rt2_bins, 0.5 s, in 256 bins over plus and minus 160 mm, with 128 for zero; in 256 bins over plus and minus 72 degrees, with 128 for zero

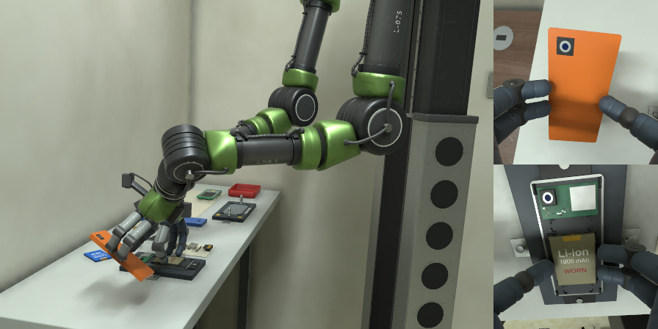R 463 51 19, 1 1 -100, -34 -94 -1, 41, tips 0 -29 130, 12 29 131, -12 28 131. L 544 214 93, 57 0 -82, -28 -94 -19, 45, tips 0 31 129, 12 -31 131, -12 -31 131. Base. Camera 442 1075 410, -13 -98 -17, -99 13 5

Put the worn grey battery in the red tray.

0 128 128 128 128 128 128 200 128 134 128 128 121 128 128 125 128 128 128 128 128 128 128 196 128 128 128 128 128 128 128 128 128 128 128 128
